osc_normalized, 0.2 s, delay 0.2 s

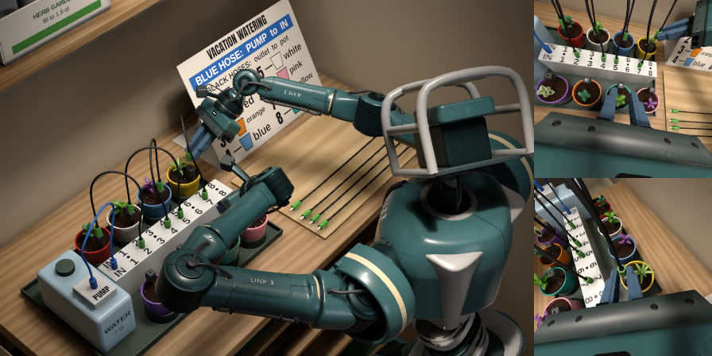R 669 41 157, 19 70 -68, 97 -25 1, 14. L 451 147 209, 67 -5 -74, -6 -100 1, 22. Base. Camera -446 1020 1488, 48 -54 -69, -74 -67 1

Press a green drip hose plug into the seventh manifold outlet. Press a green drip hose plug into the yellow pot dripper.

[-0.001, 0.000, -0.045, 0.000, 0.000, 0.000, 1.00, 0.000, 0.000, 0.000, 0.000, 0.000, 0.000, 0.61, 0.000, 0.000, 0.000]
